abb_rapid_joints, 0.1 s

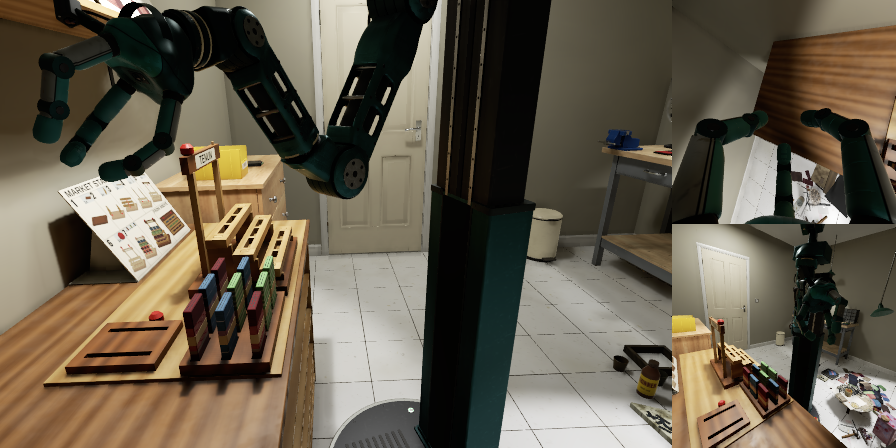R joints -27 25 121 23 -64 155, 550 301 431, 58 42 -70, -36 -63 -68, 46, tips 0 -31 152, 27 16 152, -27 16 152. Torso joints 807. Base. Camera 415 714 472, -25 -91 -32, -96 28 -3
MoveAbsJ [-27.0,24.7,121.4,22.5,-63.9,155.3], vmax, fine, tool0;
g_MoveTo 45.5;
Set_thumb [0.0,-30.7,152.4];
Set_index [27.1,15.7,152.2];
Set_middle [-27.0,15.6,152.5];
Set_torso [807.3];
Set_base [0.0,0.0,0.0];

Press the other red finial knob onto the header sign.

MoveAbsJ [-26.9,24.7,121.5,22.7,-64.0,155.2], vmax, fine, tool0;
g_MoveTo 45.1;
Set_thumb [0.0,-31.1,151.7];
Set_index [27.0,15.7,152.3];
Set_middle [-27.3,15.3,152.5];
Set_base [-0.1,0.0,0.2];
